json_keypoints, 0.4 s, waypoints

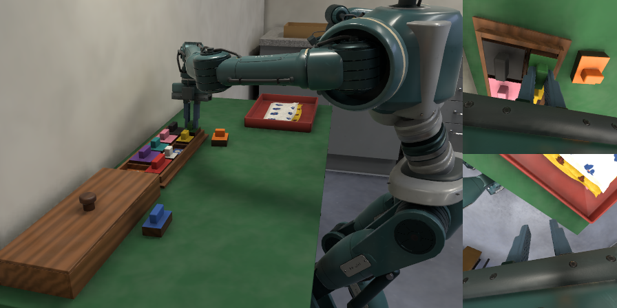R 328 -324 140, 0 1 -100, 93 -36 0, 31. L 567 126 55, -7 16 -99, -93 -36 1, 15. Base. Camera -250 1059 490, 54 -75 -40, -81 -58 0
{"right": {"points": [327.7, -325.0, 259.5, 304.0, -315.2, 139.5, 351.8, -333.4, 139.5]}, "left": {"points": [574.9, 107.4, 173.5, 550.7, 120.0, 55.3, 583.1, 132.4, 55.1]}, "base": [0.0, 0.0, 0.000]}

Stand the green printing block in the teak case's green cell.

{"right": {"points": [327.2, -324.9, 259.5, 304.0, -315.4, 139.4, 351.9, -333.6, 139.6]}, "left": {"points": [574.9, 107.4, 166.2, 557.5, 122.4, 48.0, 576.2, 129.8, 47.9]}, "base": [0.4, 0.6, -0.001]}
